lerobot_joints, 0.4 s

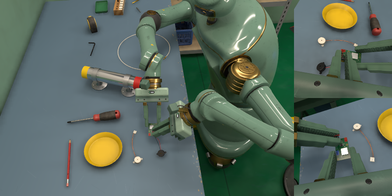R joints 131 -22 -84 61 -103 57 -6, 551 336 68, 16 73 -66, 98 -22 -1, 29. L joints 123 100 -68 135 -115 75 7, 546 377 78, 75 -15 -64, -20 -98 0, 10. Torso joints 32. Camera 635 823 809, -9 -63 -77, -98 20 -5
{"right_j1.pos": 131.2, "right_j2.pos": -22.0, "right_j3.pos": -83.7, "right_j4.pos": 61.4, "right_j5.pos": -102.6, "right_j6.pos": 56.9, "right_j7.pos": -5.5, "right_grip.pos": 26, "left_j1.pos": 122.7, "left_j2.pos": 100.4, "left_j3.pos": -67.9, "left_j4.pos": 135.5, "left_j5.pos": -114.7, "left_j6.pos": 75.0, "left_j7.pos": 6.9, "left_grip.pos": 9, "t1.pos": 31.7}

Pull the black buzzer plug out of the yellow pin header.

{"right_j1.pos": 131.1, "right_j2.pos": -22.1, "right_j3.pos": -83.8, "right_j4.pos": 61.3, "right_j5.pos": -102.6, "right_j6.pos": 57.0, "right_j7.pos": -5.6, "right_grip.pos": 0, "left_j1.pos": 123.1, "left_j2.pos": 99.5, "left_j3.pos": -66.3, "left_j4.pos": 134.7, "left_j5.pos": -114.2, "left_j6.pos": 77.0, "left_j7.pos": 6.1, "left_grip.pos": 0, "t1.pos": 31.7}
